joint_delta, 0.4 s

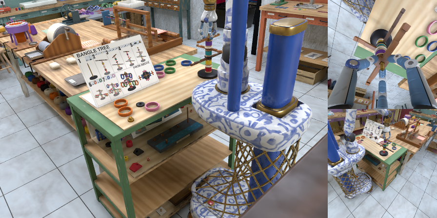R joints 51 11 20 107 -3 62 -31, 402 -220 1098, 3 1 -100, 100 1 3, 27, tips 0 -20 147, 19 11 147, -20 12 146. Torso joints 578. Base. Camera -629 960 1560, 67 -53 -51, -65 -76 -7

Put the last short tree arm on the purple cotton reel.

R500499500501500500500503t500498500i501500500m499500500 B500500500
